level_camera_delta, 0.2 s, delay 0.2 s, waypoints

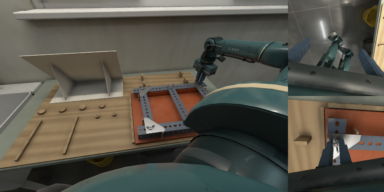R 323 387 540, 1 100 0, 42 0 -91, 15. L -441 192 -119, 0 100 1, 22 -1 98, 110. Base. Head -39 43. Camera 481, 0 68 73, 100 0 0

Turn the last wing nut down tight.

R500500500500544500522 L501500501500502500500 B500500500 E497500
